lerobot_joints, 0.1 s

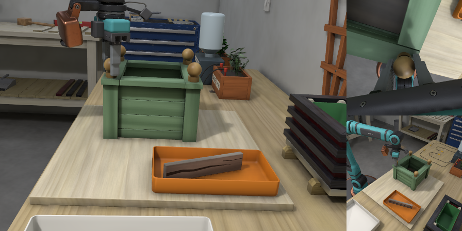R joints -14 -14 104 0 90 167, 494 105 199, 0 0 -100, 44 -90 0, 34. Camera 542 -795 396, 12 94 -33, 99 -10 6
{"j1.pos": -13.7, "j2.pos": -14.4, "j3.pos": 104.3, "j4.pos": -0.2, "j5.pos": 90.0, "j6.pos": 167.4, "grip.pos": 31}

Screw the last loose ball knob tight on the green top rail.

{"j1.pos": -13.7, "j2.pos": -14.4, "j3.pos": 104.3, "j4.pos": -0.2, "j5.pos": 90.0, "j6.pos": 156.0, "grip.pos": 40}
